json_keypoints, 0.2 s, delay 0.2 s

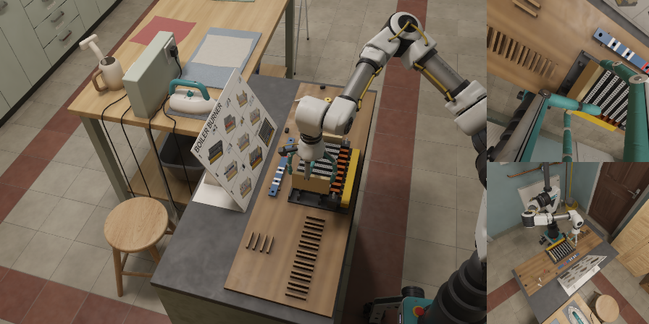R 536 -127 142, 0 0 -100, -11 -99 0, 121, tips 0 53 154, 65 36 202, -65 36 202. Base. Camera 486 730 1202, 19 -64 -74, -98 -20 -7
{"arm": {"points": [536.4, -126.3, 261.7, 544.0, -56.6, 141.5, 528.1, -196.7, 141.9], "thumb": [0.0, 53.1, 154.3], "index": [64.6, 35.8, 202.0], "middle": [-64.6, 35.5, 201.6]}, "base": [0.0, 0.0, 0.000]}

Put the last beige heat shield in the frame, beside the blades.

{"arm": {"points": [535.2, -129.7, 252.3, 542.7, -65.7, 133.1, 528.5, -191.0, 131.6], "thumb": [0.0, 53.0, 154.5], "index": [57.7, 34.7, 202.9], "middle": [-57.6, 34.2, 202.4]}, "base": [0.0, -0.2, 0.000]}
